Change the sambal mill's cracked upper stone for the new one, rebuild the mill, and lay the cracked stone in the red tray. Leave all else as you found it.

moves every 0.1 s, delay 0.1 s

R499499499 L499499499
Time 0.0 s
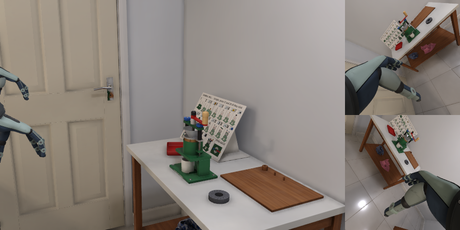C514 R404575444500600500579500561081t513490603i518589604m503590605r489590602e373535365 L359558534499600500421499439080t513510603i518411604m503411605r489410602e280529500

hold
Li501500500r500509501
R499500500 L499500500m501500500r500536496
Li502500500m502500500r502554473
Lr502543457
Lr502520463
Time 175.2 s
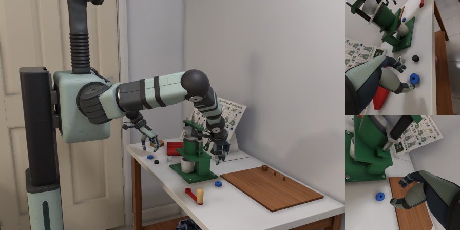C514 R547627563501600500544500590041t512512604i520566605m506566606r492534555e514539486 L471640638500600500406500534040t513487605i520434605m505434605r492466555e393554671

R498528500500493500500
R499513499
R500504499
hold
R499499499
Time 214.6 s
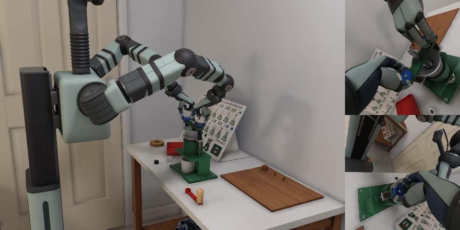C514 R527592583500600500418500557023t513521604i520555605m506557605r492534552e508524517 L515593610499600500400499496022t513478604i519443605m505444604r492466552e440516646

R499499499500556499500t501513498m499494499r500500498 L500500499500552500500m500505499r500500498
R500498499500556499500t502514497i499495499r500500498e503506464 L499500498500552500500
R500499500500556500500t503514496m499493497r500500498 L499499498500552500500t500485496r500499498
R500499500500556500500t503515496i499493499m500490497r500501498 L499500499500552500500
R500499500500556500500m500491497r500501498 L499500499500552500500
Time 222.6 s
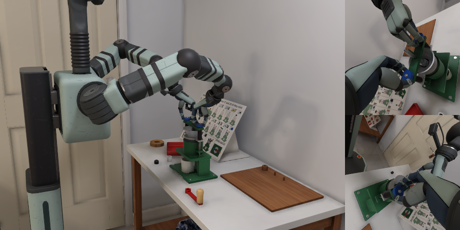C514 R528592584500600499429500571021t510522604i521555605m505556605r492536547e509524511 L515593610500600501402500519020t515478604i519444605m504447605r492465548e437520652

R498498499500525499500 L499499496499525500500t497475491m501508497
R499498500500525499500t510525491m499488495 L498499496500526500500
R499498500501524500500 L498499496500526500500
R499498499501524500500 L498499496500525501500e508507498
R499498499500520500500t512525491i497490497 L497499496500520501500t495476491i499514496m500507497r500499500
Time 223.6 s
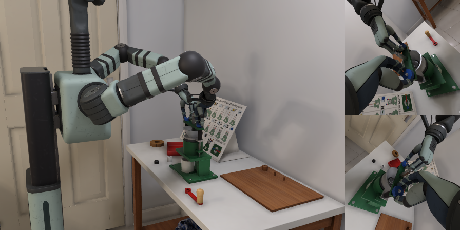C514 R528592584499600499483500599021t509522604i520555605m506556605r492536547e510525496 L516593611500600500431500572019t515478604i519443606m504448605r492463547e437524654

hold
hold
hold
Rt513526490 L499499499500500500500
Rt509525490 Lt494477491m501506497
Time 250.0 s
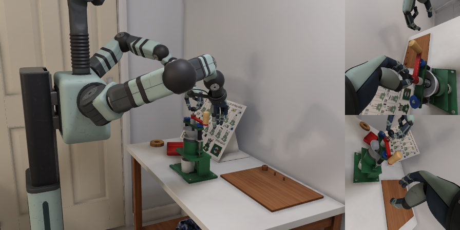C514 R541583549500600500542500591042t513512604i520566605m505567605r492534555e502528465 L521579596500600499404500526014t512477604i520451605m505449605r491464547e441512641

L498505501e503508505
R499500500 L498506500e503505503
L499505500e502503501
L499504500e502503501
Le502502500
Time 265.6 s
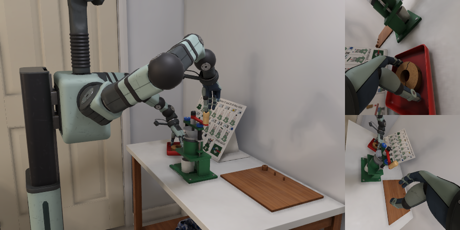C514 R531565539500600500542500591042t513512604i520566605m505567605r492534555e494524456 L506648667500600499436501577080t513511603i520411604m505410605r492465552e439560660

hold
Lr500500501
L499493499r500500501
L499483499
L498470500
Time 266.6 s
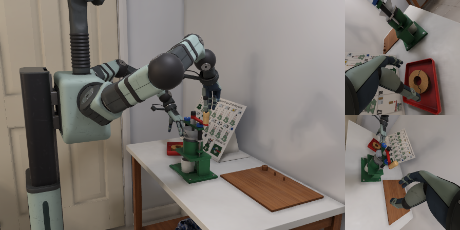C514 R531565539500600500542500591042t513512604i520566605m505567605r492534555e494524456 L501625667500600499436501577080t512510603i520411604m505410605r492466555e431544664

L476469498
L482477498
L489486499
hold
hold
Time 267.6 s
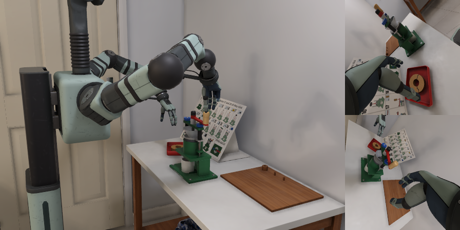C514 R531565539500600500542500591042t513512604i520566605m505567605r492534555e494524456 L492613666500600499436501577080t512510603i520411604m505410605r492466555e418533666

hold
hold
hold
hold
hold
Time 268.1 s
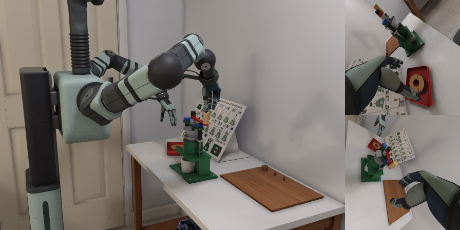C514 R531565539500600500542500591042t513512604i520566605m505567605r492534555e494524456 L492613666500600499436501577080t512510603i520411604m505410605r492466555e418533666

done
